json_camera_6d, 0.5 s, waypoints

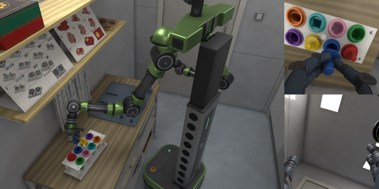R 213 -402 1719, -14 -84 -52, 76 25 -60, 126, tips 0 -75 146, 12 74 147, -12 74 147. L -418 283 1455, 0 76 65, -27 63 -73, 3, tips 0 9 145, 12 -9 147, -12 -12 146. Base. Camera 2122, 1 -78 -63
{"right": {"position": [0.213, -0.402, 1.719], "rotation": [-0.633, 0.480, -0.608, 0.762, 0.245, -0.599], "gripper": 0.126, "thumb": [0.000, -0.075, 0.146], "index": [0.012, 0.074, 0.147], "middle": [-0.012, 0.074, 0.147]}, "left": {"position": [-0.418, 0.283, 1.455], "rotation": [0.964, 0.171, -0.204, -0.266, 0.631, -0.729], "gripper": 0.003, "thumb": [0.000, 0.009, 0.145], "index": [0.012, -0.009, 0.147], "middle": [-0.012, -0.012, 0.146]}, "base": [0.000, 0.000, 0.000]}

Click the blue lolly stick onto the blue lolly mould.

{"right": {"position": [0.212, -0.402, 1.719], "rotation": [-0.633, 0.478, -0.609, 0.762, 0.245, -0.599], "gripper": 0.126, "thumb": [0.000, -0.075, 0.146], "index": [0.012, 0.074, 0.147], "middle": [-0.012, 0.074, 0.147]}, "left": {"position": [-0.420, 0.323, 1.486], "rotation": [0.964, 0.170, -0.204, -0.266, 0.631, -0.729], "gripper": 0.000, "thumb": [0.000, 0.007, 0.145], "index": [0.012, -0.008, 0.146], "middle": [-0.012, -0.010, 0.146]}, "base": [0.000, 0.000, 0.000]}
